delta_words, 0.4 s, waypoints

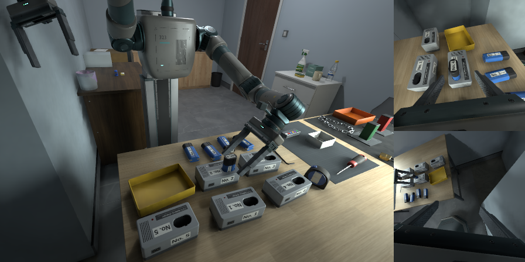R -461 128 631, 33 89 -31, -94 32 -9, 128. L 150 406 477, -64 73 -24, -36 0 93, 94. Camera 1258, 3 52 86, 100 -6 0

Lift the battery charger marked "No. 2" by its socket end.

R right 0 tipaway 0 L left 20 down 45 near 8 tipaway 0
